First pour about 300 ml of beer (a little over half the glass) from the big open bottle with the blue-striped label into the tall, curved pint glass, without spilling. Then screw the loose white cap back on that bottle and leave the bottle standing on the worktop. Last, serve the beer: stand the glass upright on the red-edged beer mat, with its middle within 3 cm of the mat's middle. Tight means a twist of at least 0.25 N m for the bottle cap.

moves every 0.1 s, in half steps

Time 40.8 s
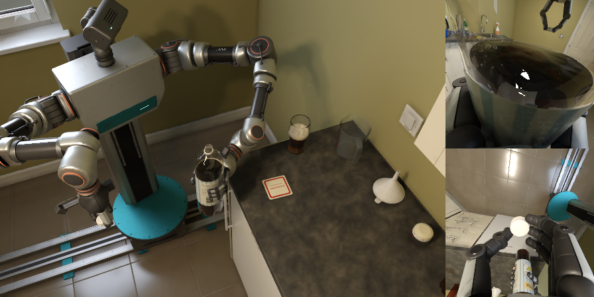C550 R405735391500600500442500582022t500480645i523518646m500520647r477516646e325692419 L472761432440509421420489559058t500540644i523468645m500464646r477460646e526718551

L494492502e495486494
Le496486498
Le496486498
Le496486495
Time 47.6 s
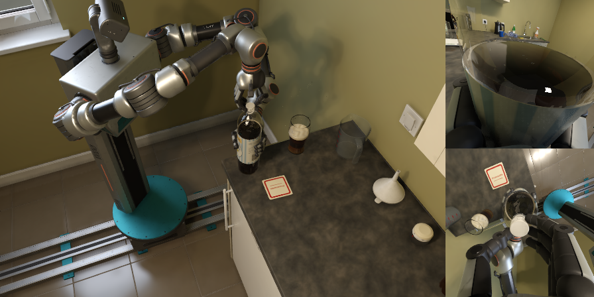C550 R513726493500600500400500505022t500480645i523518646m500519647r477516646e435688464 L510772483479511403402492521058t500541644i523468645m500465646r477461646e514725612

R508502501500592500500t500504499m500495499e499490517
R509502498500600500500i500498499
R506502495500602500500r500499500e496488520
R506502495500600500500t500505499e494486518
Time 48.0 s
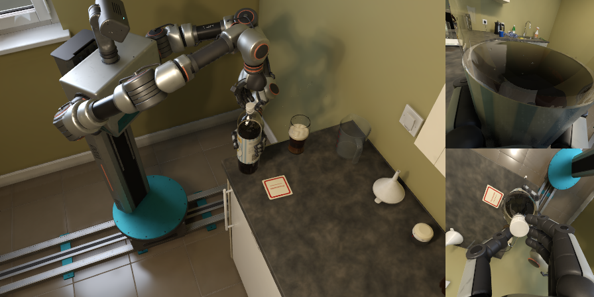C550 R514726493500600500431500572021t500480645i523517646m500519647r477516646e434686468 L510772483479510403402492521058t500541644i523468645m500465646r477461646e514725612

R506500495500600500500e496488517
R505502493500600500500e496488517
R502502493500600500500t500504499m500495498e495488515
R500500494500602500500
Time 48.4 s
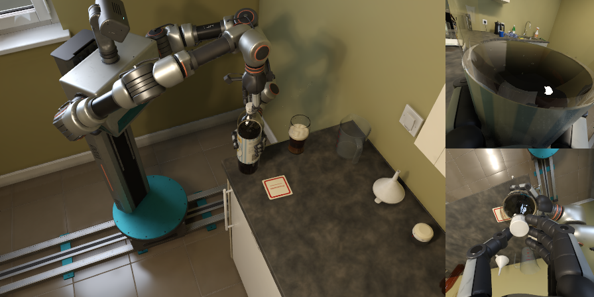C550 R515726491500600500499500600021t500480645i523517646m500519646r477516646e433683471 L510772483479510403402492521058t500541644i523468645m500465646r477461646e514725612

R499500493500602500500t500503499i500499500r500501500e495488512
R499500493500600500500m500496499
R498500494500600500500
R495500494500600500500t500504499e497498487
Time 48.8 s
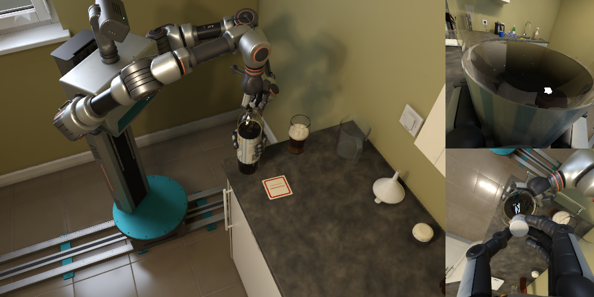C550 R515726490500600500568500573021t500480645i523518646m500519646r477516646e432681473 L510772483479510403403492521058t500541644i523468645m500465646r477461646e514725612

R495500494500600500500
R495500494500602500500r500499500e494496487
R493500498500602500500e492494491
R493500501500600500500e491494489
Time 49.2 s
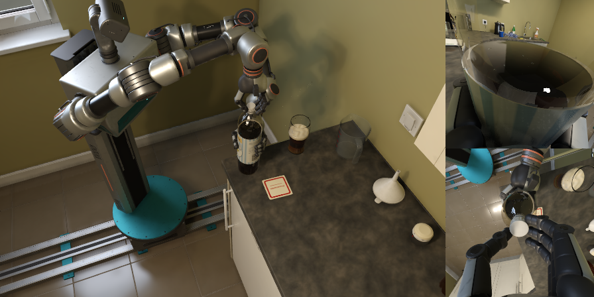C550 R513726489500600500599500515021t500480645i523518646m500519646r477516646e431680470 L510772483478510403403491521058t500541644i523468645m500465646r477461646e514725612

R493500501500600500500
R493500501500602500500e492492494
R493500504500602500500e492496491
R494500505500600500500e492496497
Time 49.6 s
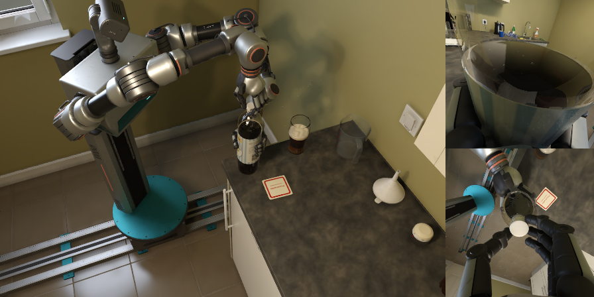C550 R512726489500600500582500443021t500480645i523518646m500519646r477516646e429679469 L510772483478510403403491521058t500541644i523468645m500465646r477461646e514725612

R494500505500600500500r500501500e495496497
R495500507500600500500e494496500
R498500507500602500500e497498500
R499500508500602500500e500498500
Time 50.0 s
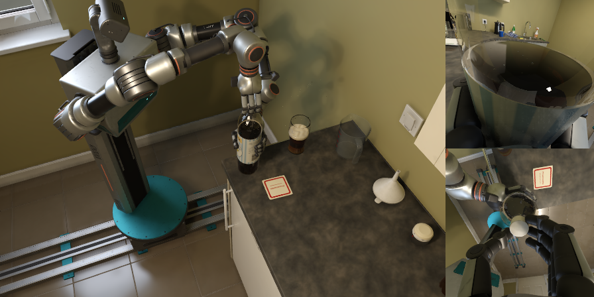C550 R511726491500600501510501401021t500480645i523518646m500519646r477516646e429678469 L510772483478510403403491521058t500541644i523468645m500465646r477461646e514725612

R499500508500600500500
R501500507500600500500
R501500507500594500500
R501500504500560500500
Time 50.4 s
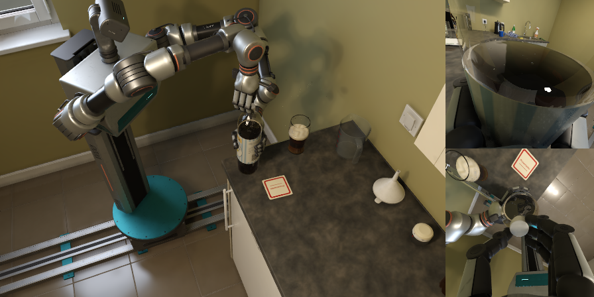C550 R511726492500600501449501414021t500480645i523518646m500519646r477516646e428676472 L510772483478510403403491521058t500541644i523468645m500465646r477461646e514725612

hold
Rt500503499
Rm500497499
hold
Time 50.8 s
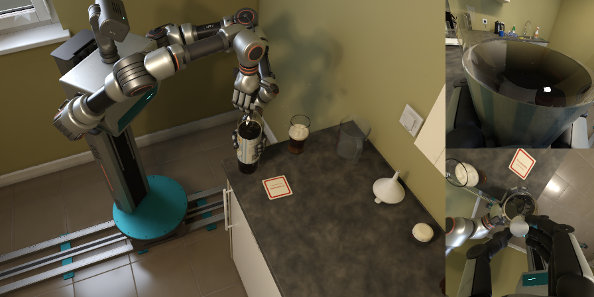C550 R511726492500600501441501419021t500480645i523518646m500519646r477516646e428676472 L510772483479511403403491521058t500541644i523468645m500465646r477461646e514725612

hold
Rt500501500i500499500m500498500
Rt500501500i500499500m500499500
Rt500499500i500501500m500501500r500501500
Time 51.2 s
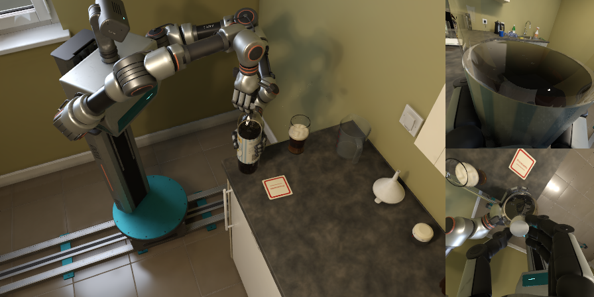C550 R511726492500600501441501419022t500479645i523518646m500520647r477516646e428676472 L510772483479511403403491521058t500541644i523468645m500465646r477461646e514725612

Rt500498500i500502500m500502500r500502500
Rt500497500i500503500m500503500r500503500
Rt500497500i500503500m500503500r500504500
Rt500492500i500509500m500508500r500510501
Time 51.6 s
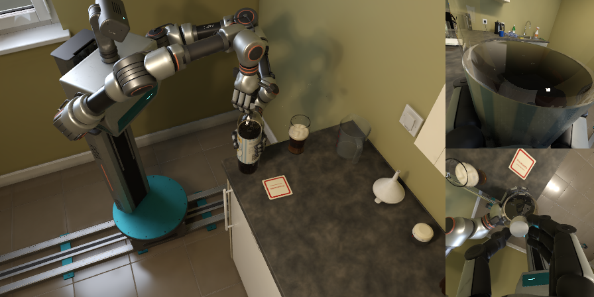C550 R511726492500600501441501419028t500477645i523520646m500522647r477519646e428676472 L510772483479511403402491521058t500541644i523468645m500465646r477461646e514725612

hold
Rr500507500
Ri500503500
Rr500502500
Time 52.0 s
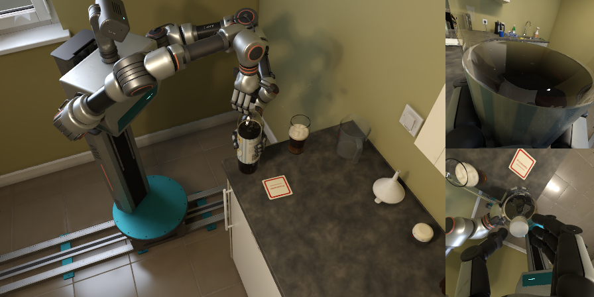C550 R511726492500600501441501419041t500470645i523528646m500529647r477528646e428676472 L510772483479510403402492520058t500541644i523468645m500465646r477461646e514725612

hold
hold
hold
R500498500500488500500
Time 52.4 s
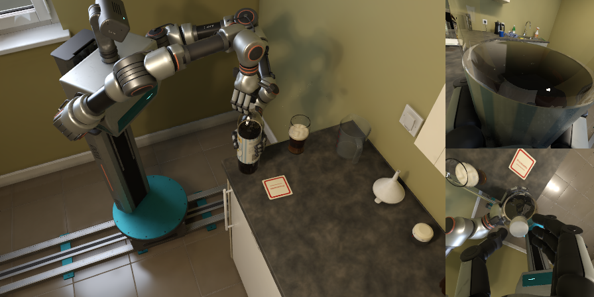C550 R511726492500600501442501419042t500470645i523529646m500529647r477529647e428676472 L510772483479510403402492520058t500541644i523468645m500465646r477461646e514725612

R499498498500468500500
R498500494500444500500
R499502493500420500500e504512480
R499500493500408500500
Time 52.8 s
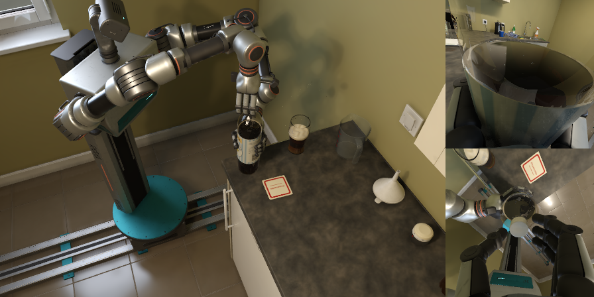C550 R511726491500600500487500401042t500470645i523529646m500529647r477529647e429678469 L510772483479510403402492520058t500541644i523468645m500465646r477461646e514725612

R499500493500404500500
R502502493500404500500e507518478
R503502495500404500500
R503500495500404500500
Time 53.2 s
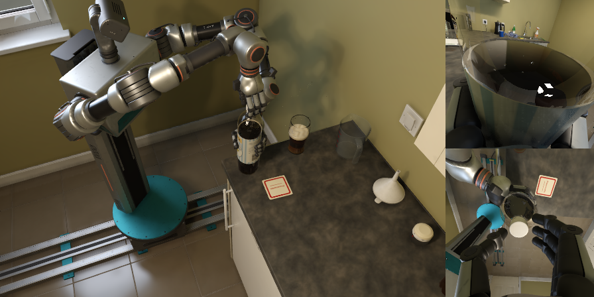C550 R511726490500600500548500412042t500470645i523529646m500529647r477529647e430682464 L510772483479510403402492520058t500541644i523468645m500465646r477461646e514725612

R505500496500404500500e510520487
R506500495500404500500
R506502498500404500500e510520494
R507502499502404499500
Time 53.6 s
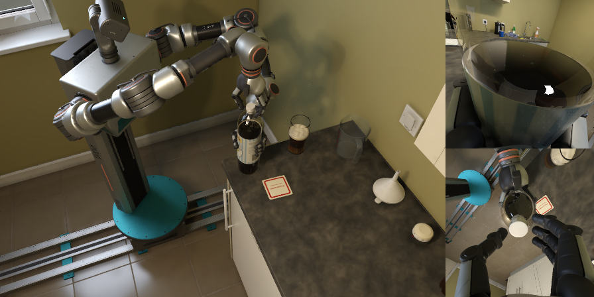C550 R512727489500600500597500476042t500470645i523529646m500529647r477529647e433686462 L510772483479510403402492520058t500541644i523468645m500465646r477461646e514725612

R506502500500404500500
R506500500500404500500e511516501
R507500502500404500500
R505500503500404500500
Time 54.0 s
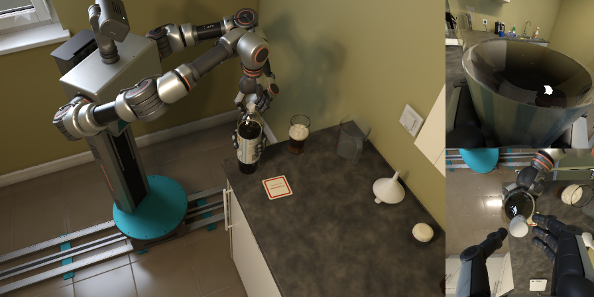C550 R514727489500600500589500546042t500470645i523529646m500529647r477529647e435691461 L510772483479510403402492520058t500541644i523468645m500465646r477461646e514725612

R505502506500404500500e508516503
R504502505500426500500e504508505
R501500502500464500500
hold
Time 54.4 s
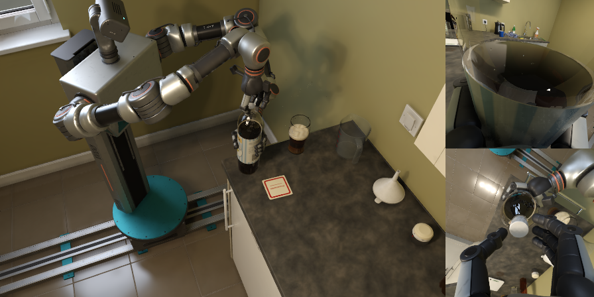C550 R515727490500600500561500579042t500470645i523529646m500529647r477529647e437693462 L510772483479510403402492520058t500541644i523468645m500465646r477461646e514725612

hold
hold
R497500500t500507500i500495500m500494500r500494500
Rt500512500i500489500m500488500r500489500
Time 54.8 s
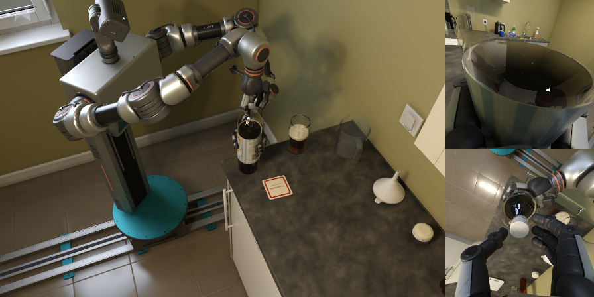C550 R514727490500600500561500579040t500471645i523528646m500528647r477528647e437693462 L510772483479510403402492520058t500541644i523468645m500465646r477461646e514725612

Rt500513500i500488500m500487500r500488500
Rt500507500i500490500m500494500r500493500
Rt500502499i500495500m500499499r500495500
Rt500506497i500499499m500495498r500498499
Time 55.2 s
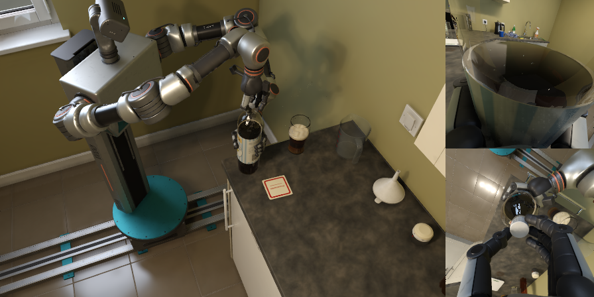C550 R514727490500600500561500579024t500479646i523517647m500521647r477516647e437693461 L510772483479510403402492520058t500541644i523468645m500465646r477461646e514725612

Rt500514495i500496498m500491497r500495498
R499500498500504500500t500516494i500495498m500490497r500495498
R497500500500522500500i500494498m500490497
R496498498500546500500t500513495m500489497
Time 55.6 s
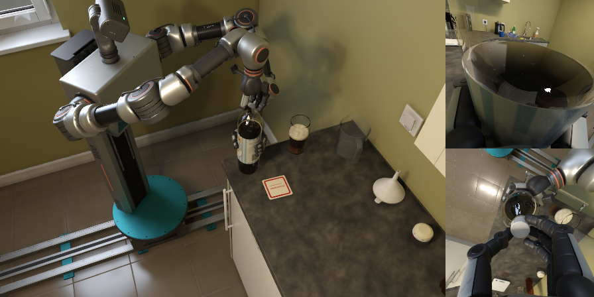C550 R514727489500600500570500571021t500482645i523517646m500520647r477512645e437693461 L510772483479510403402492521058t500541644i523468645m500465646r477461646e514725612

R496498498500574500500t500512496
R495498497500594500500e489480499
R492498499500604500500
R490498501500608500500t500514495i500493498
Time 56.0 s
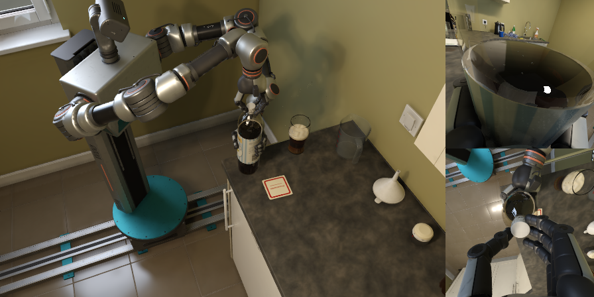C550 R513727489500600500600500508021t500482645i523517646m500520647r477511645e434689460 L510772483478510403403491521058t500541644i523468645m500465646r477461646e514725612

R492498499500608500500t500515494m500488496r500499499e487476506
R493498501500606500500i500492497m500487496r500498499
R493498504500606500500t500514494
R494498505500606500500e487476516
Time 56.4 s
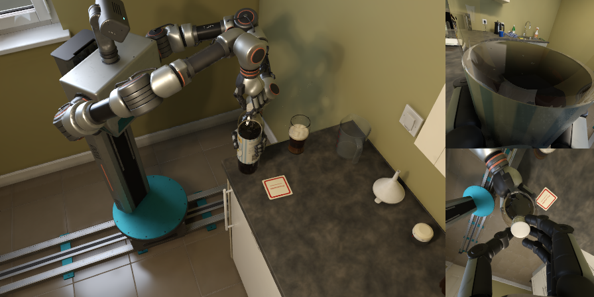C550 R511727489500600500581500442020t500482645i523517646m500520647r477510644e432685461 L510772483478510403403491521058t500541644i523468645m500465646r477461646e514725612

R495498507500608500500e487474522
R495498507500604500500e488476520
R497498505500584500500e493482516 L500498503500500497500
R498498504500564500500t500512496i500494498m500488497r500501501 L500498500
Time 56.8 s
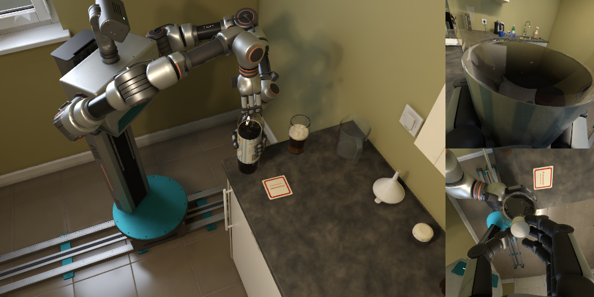C550 R510727491500600500516500401020t500482645i523517646m500520647r477510644e429680465 L510772483478511403403492521058t500541644i523468645m500465646r477461646e514725612

R500498503500556500500t500513495i500493498 L500498500
R500498503500550500500
R500498503500530500500m500490497
R501498502500512500500i500493498m500491497
